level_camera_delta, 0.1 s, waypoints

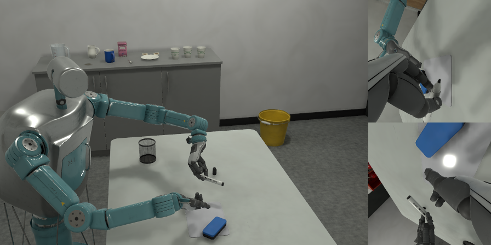R 46 848 1320, 48 -29 83, 16 96 25, 0, tips 64 95 80, 23 81 105, 5 84 111. L 71 894 1472, 46 84 -29, 53 0 85, 5, tips 16 -33 123, 16 -61 124, 7 -45 63. Camera 1724, 0 40 91, 100 1 0

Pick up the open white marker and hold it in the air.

R500500499500501499500t500501500i500500500m500500500 L466469443500500499495t500493499i501507498m500500501
